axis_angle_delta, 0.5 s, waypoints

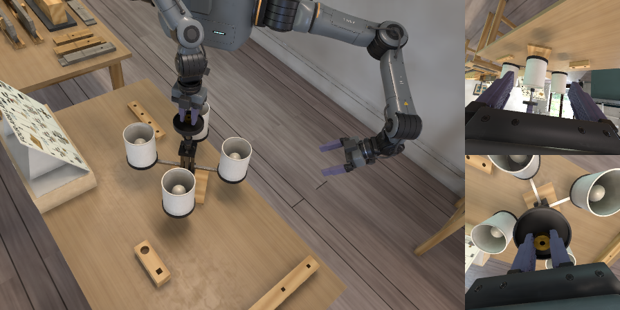R 339 31 392, 0 0 -100, 10 100 0, 27. L 312 499 310, 7 -78 -62, 100 9 0, 94. Base. Camera 1064 212 1145, -63 -2 -77, -18 98 12

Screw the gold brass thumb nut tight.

right position: 0.0 -0.1 -0.1; rotation: 0.00 0.00 -1.00 52.7; gripper: 0.0
left position: 0.0 0.0 0.0; gripper: 9.4
